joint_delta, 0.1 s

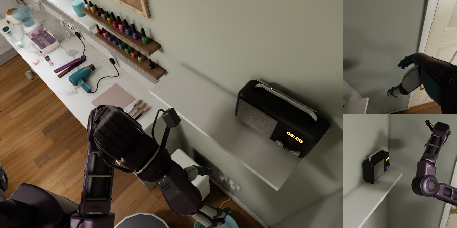R joints 112 -21 40 107 -123 -79 40, 294 -402 282, 45 -49 -75, -72 -69 3, 64, tips 13 0 104, 20 75 105, 5 79 105, -9 33 56, -18 33 50. Torso joints 880. Camera 193 -436 711, 42 37 -83, 48 -86 -14

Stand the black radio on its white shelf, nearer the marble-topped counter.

R426501468558593544447479t500512500i500489500m500488500r500500500l500500500
